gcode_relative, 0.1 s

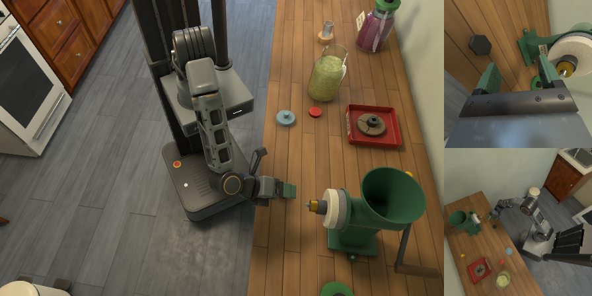R 592 62 126, 29 79 -54, 48 37 79, 70. Base. Camera 836 -194 890, -51 18 -84, 41 91 -5

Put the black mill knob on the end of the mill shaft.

G91 G1 X-3.8 Y3.7 Z-4.4 A-3.6 B-0.2 C-0.2 S69.8
